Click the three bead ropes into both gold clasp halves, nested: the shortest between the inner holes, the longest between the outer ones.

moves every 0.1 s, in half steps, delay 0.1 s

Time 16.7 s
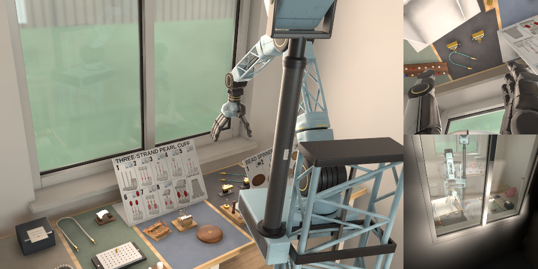C524 R546691691500600501402500479152t500408676i530590678m500590678r470590678e586555604

hold
Ri500503499r500503499
Ri500513494r500513494
Ri500520490r500520490
Ri500527483r500527483
Ri500521485r500521485
Ri500514489r500514489
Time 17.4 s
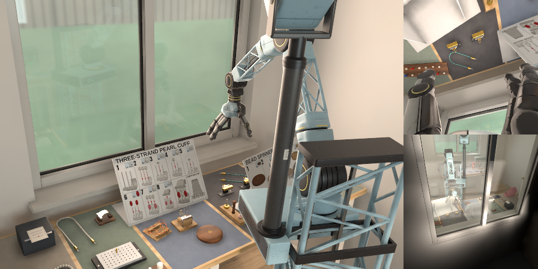C524 R546691691500600501402500479152t500407676i530618663m500590678r470618663e586555604

Ri500507494r500507494
hold
hold
R500502500500504500500t500504500m500497500
R500506500500508500500t500507500m500493500
R498510501498514501500t500510500m500490500
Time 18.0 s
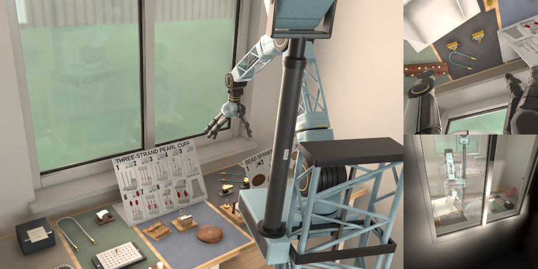C524 R546692691500600501402500481152t500410676i530625657m500588678r470625657e585555605

R499514503498520501500t500510499m500490499
R498518504500528500500t500509499m500490499
R498520504500534500500t500508500m500490500
R498522504500536500500t500507500m500490500
R499524503500536500500t500506500m500489500
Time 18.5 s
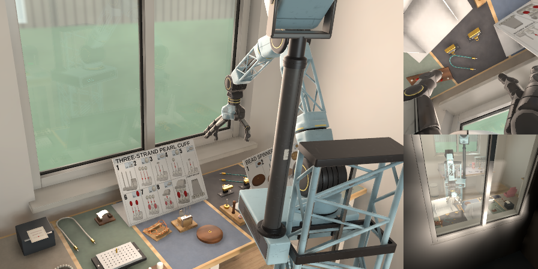C524 R546696692500600500400500505124t500424676i530625657m500571678r470625657e582557607

R499526503500536500500t500507500m500489500
R497526502500536500500t500507500m500489500
R499524506500538500500t500508499m500489500
R498524504501538502500t500509500m500489500
R498524504501536502500t500509500m500489498
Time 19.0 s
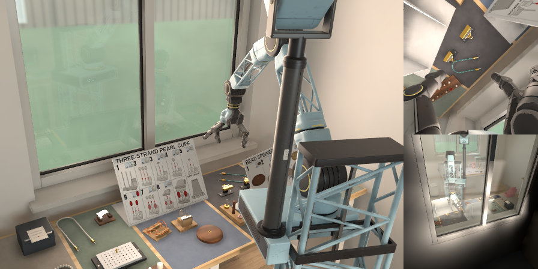C524 R546703693500600500408500538097t500434676i530625657m500554678r470625657e577560609

R499524503502536499500t500509500m500489492
R499524503500536500500t500509500m500489487
R497524502500536500500t500509500m500490485
R499526506500536500500t500509499m500490490
R498526504501536502500t500510495m500490495
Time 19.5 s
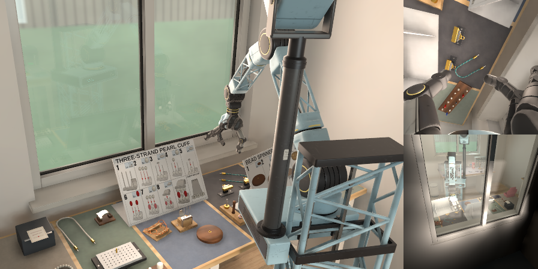C524 R545709694499600500426499567066t500446676i530625657m500535663r470625657e572564611

R498524504503538501500t500511490m500490499
R499522503502538499500t500511486m500494500
R497524502500536500500t500510486m500495500
R498526504500536500500t500509491m500495500
R499524503500536500500t500508496
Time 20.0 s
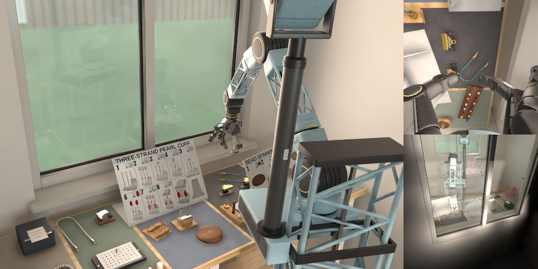C524 R544716695499600501453499588037t500464660i530625657m500524660r470625657e567567613

R497524502500536500500t500506500
R498524504503536501500t500506501
R498524504503536501500t500506501e469516500
R499524503500538500500t500505500
R498526504500538500500t500500499m500499500
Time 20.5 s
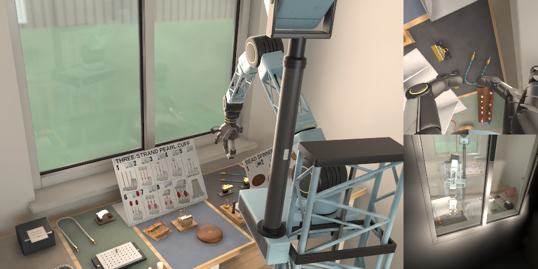C524 R544722696499600502486498599024t500473658i530625657m500521660r470625657e560572614

R499526506502536499500t500502498i500498502m500495498r500498502
R498528504502532499500t500501500i500501500m500500499r500501500
R494540506500526500500t500501500i500500501m500499499r500500501
R494552509500516500500t500502501i500500499m500502501r500500499
R494562509500510500500
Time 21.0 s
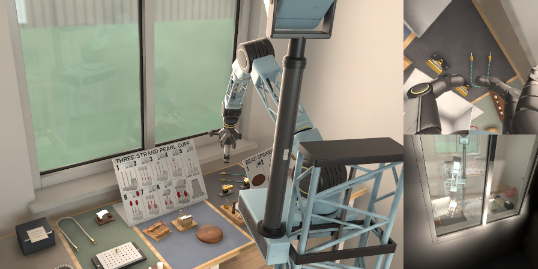C524 R543731697500600502515498599021t500475658i530624658m500519659r470624658e554579617

R492562510500508500500i500501499r500501499
R494556509503508501500t500501500
R495548508503506501500m500501500
R496538505500504500500
R496528505500504500500
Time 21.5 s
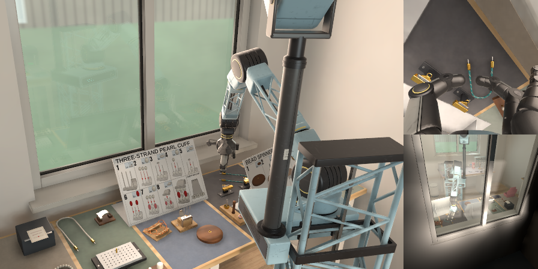C524 R541746699501600502522498598020t500477658i530625657m500520660r470625657e550589623

R499516503
R500504500
hold
hold
R504522495
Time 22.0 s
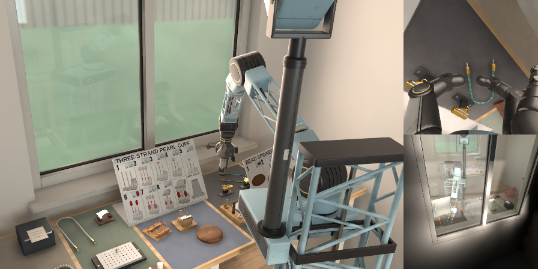C524 R541749700501600502523498597021t500477658i530625657m500521660r470625657e550591624

R509544492500498500500
R509560492
R506556494501498502500
R501540494
R501524497
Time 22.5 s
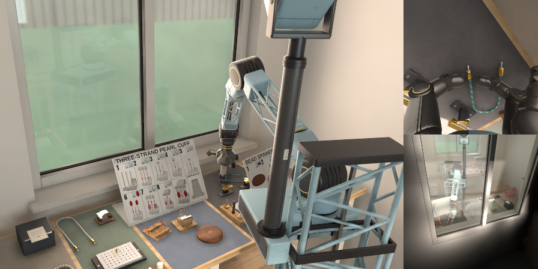C524 R543761698500600502522498598021t500477658i530625657m500521660r470625657e550598629

R500510500
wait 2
R500506500m500500501
R500504500m500499501
Rt500504501m500496501
hold
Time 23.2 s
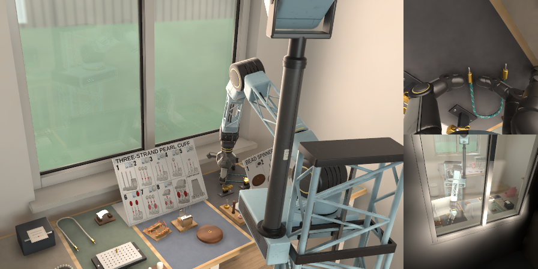C524 R543762698500600502522498598019t500478657i530625657m500520660r470625657e551598629

R500504500m500495500
Rt500503501m500495500
Rt500503501
Rm500496501
R501504502t500503500m500496500
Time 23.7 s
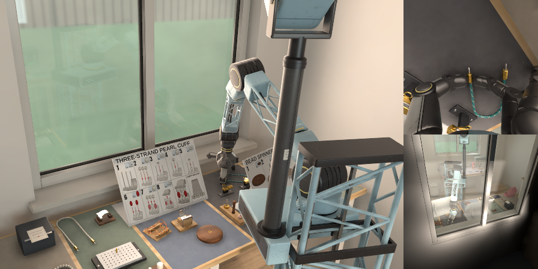C524 R543762698500600502522498598008t500482657i530625657m500513660r470625657e551598629

Rt500499500m500499500
Rt500501499i500498502m500496498r500498502
R500502500i500495504r500495504
R502486499t500503499i500494505m500496498r500494505
R500464500i500495504r500495504
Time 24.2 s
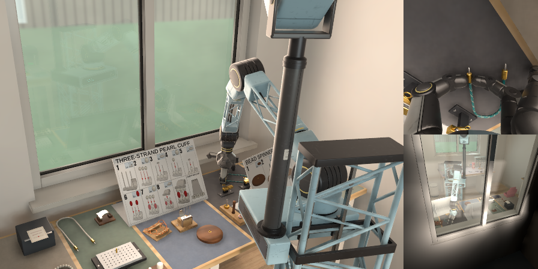C524 R543761698500600502522498598005t500483657i530620660m500511659r470620660e551597629

R497438499500506500500i500497503m500497499r500497503
R494418499499512498500t500503499i500497503m500496498r500497503
R493396500499518498500t500504499i500497503m500495498r500497503
R489380498500522500500m500494497e487434438
R486370497500526500500t500505498i500500499m500493497r500500499e486434433
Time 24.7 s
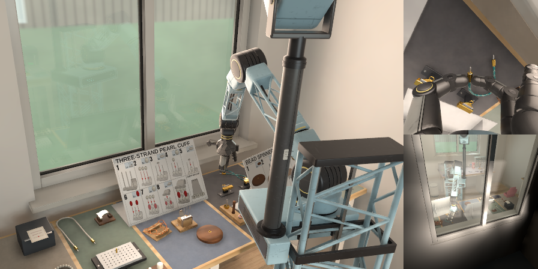C524 R541738698500600503534497594004t500484657i530616664m500511659r470616664e550583618

R481370496499528498500m500492496
R472374494499528498500t500506497i500501499m500491496r500501499
R461378487499528498500m500490495
R445384480499528498500t500507496m500489494
R438394473499528498500t500508496i500503498m500488494r500503498
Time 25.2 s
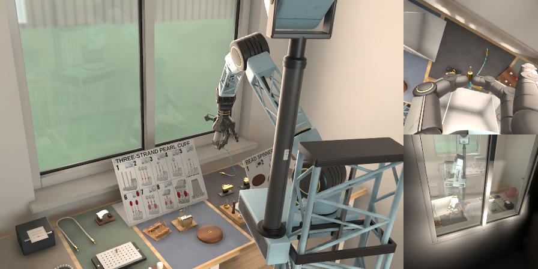C524 R532705695501600503557497582003t500484658i530613667m500511660r470613667e547568600

R462408462500530496500
R499426453500532496500t500509495i500502499m500487492r500502499
R552466455502526496500t500510494m500485491
R597508462502518496500
R619530467502514496500t500511494i500499500m500484490r500499500
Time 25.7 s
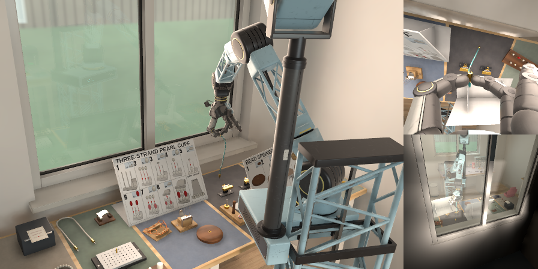C524 R538692685504600505575493566003t500484658i530613667m500511660r470613667e549558586

R622536468502514496500e525482494
R612550467503512493500m500482489
R596572468505510490500t500512493i500503498r500503498
R569598471509506485500i500504497m500481488r500504497
R543614471512504481500
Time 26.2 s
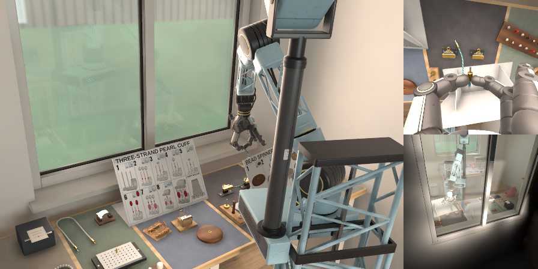C524 R565708677512599509580486558003t500485658i530609670m500511661r470609670e551558588

R517622470515502479500t500513492i500502499m500479487r500502499
R498622463515500479500
R476608444515498479500t500514491i500502499m500478485r500502499e397574487
R456592426515498479500e397566461
R443578418514500481500t500515490i500499501m500477484r500499501e393566440
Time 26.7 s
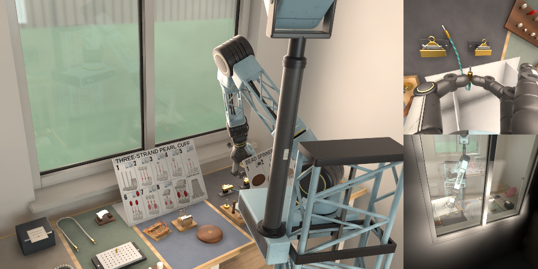C524 R563737664529593520576465555003t500485658i530610669m500511661r470610669e528575588

R444570427512500485500e396570433
R467558462508500490500e431562466
R493548497i500499500r500499500e469546508
R507536515e493530526
R506524513i500498501r500498501e499518524
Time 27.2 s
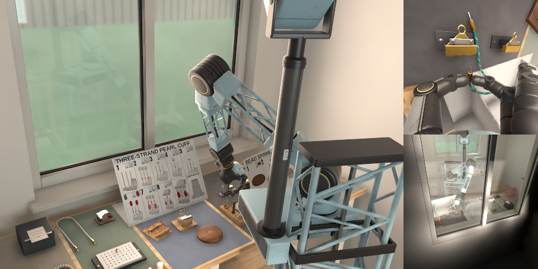C524 R557751657536590525573456552003t500485658i530607670m500511661r470607670e512589583

R502510506i500494503r500494503e501508513
R501502502e500502504
Ri500494503r500494503e503498501
Ri500494503r500494503
hold
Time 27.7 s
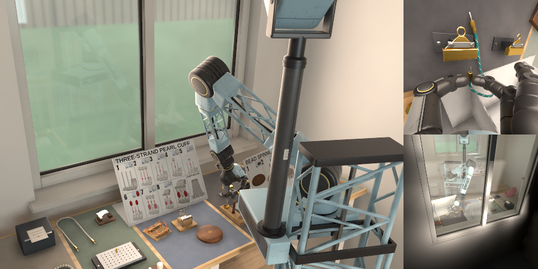C524 R557753657536590525573456552003t500485658i530600674m500511661r470600674e513590585

Ri500495502r500495502
R500500500
hold
hold
hold
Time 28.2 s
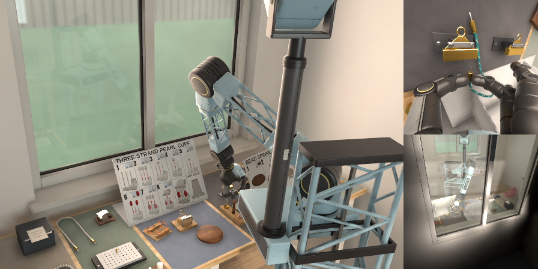C524 R557753657536590525573456552003t500485658i530595676m500511661r470595676e513590585

hold
hold
hold
hold
hold
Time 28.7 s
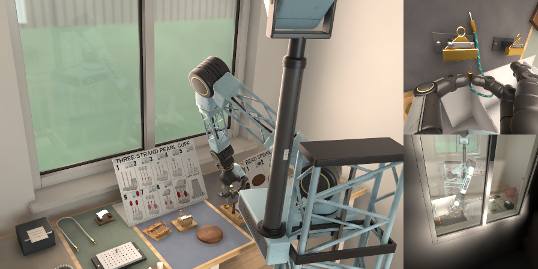C524 R557753657536590525573456552003t500485658i530595676m500511661r470595676e513590585

hold
hold
R493494507
R487488513
R487490513
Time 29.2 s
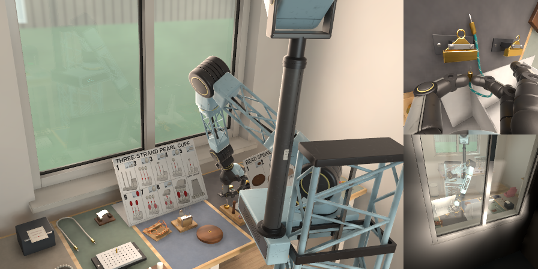C524 R556752659536590525573456552003t500485658i530595676m500511661r470595676e513590584

R492496510
R494500509
R495500508
R494500509
R494500509
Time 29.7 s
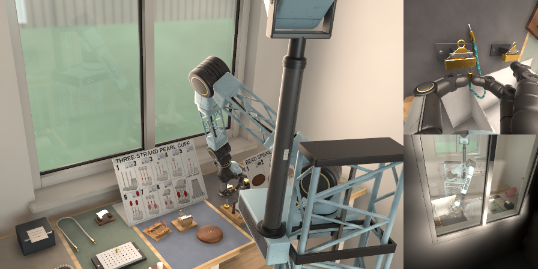C524 R554751661536590525573456552003t500485658i530595676m500511661r470595676e513590585

hold
hold
hold
hold
R495498508
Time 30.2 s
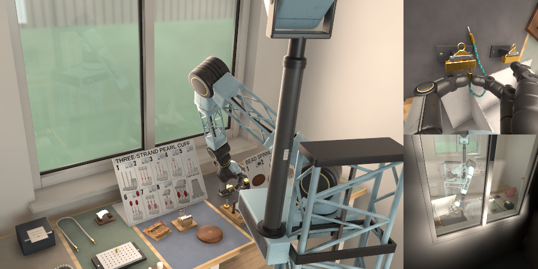C524 R553751661536590525573456552003t500485658i530595676m500510661r470595676e512590585

R493498511
R491500515
R491500513
R490498514
R490498514
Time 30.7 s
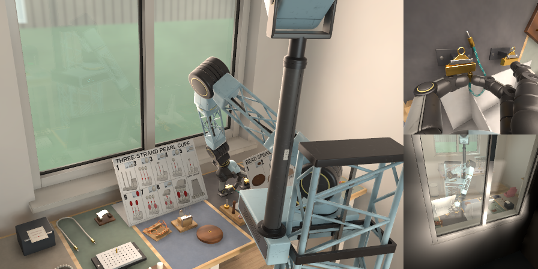C524 R552751663536590525573456552003t500485658i530595676m500510661r470595676e512591585

R491500513
hold
hold
hold
hold
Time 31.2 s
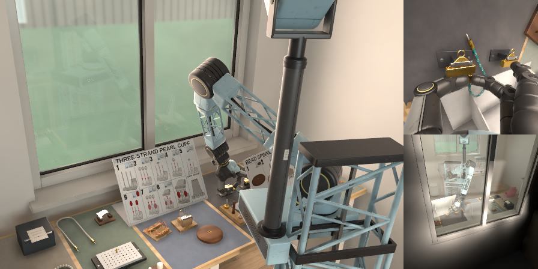C524 R552751664536590525573456552003t500485658i530595676m500511661r470595676e512591586

hold
hold
hold
hold
hold
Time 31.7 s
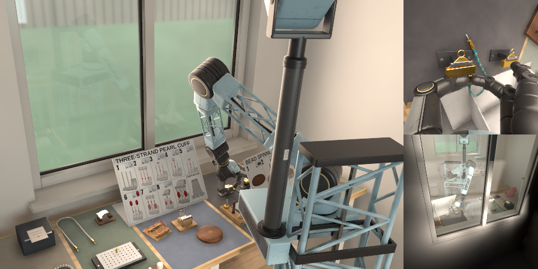C524 R552751664536590525573456552003t500485658i530595676m500511661r470595676e512591586

hold
hold
hold
hold
hold
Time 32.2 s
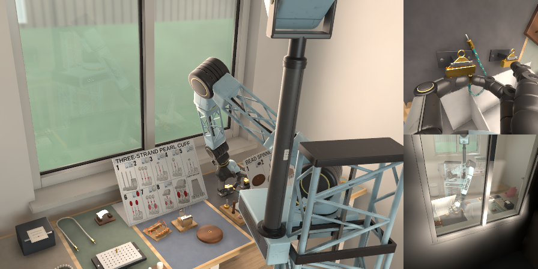C524 R552751664536590525573456552003t500485658i530595676m500511661r470595676e512591586

hold
hold
hold
hold
hold
